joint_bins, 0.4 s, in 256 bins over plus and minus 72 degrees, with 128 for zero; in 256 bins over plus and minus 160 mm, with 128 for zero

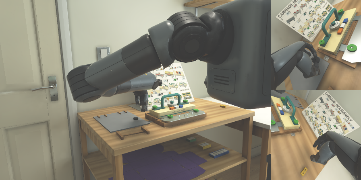R joints 70 67 -75 80 109 -45 -26, 687 -274 125, 0 0 -100, 70 71 0, 29, tips 17 24 124, 26 69 125, 6 70 124, -13 40 66. L joints 28 64 -47 118 37 -58 46, 566 196 68, 0 1 -100, -96 27 0, 10, tips 17 -28 107, 25 -63 109, 6 -45 64, -13 -42 57. Torso joints 676. Base. Camera -394 467 356, 96 -23 -18, -24 -97 -4

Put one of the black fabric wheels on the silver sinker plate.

128 128 128 128 128 128 128 77 128 128 128 128 128 128 128 128 128 128 128 128 135 114 119 137 117 113 137 0 128 128 128 128 128 128 128 128 128 128 128 128 128 128 128 128
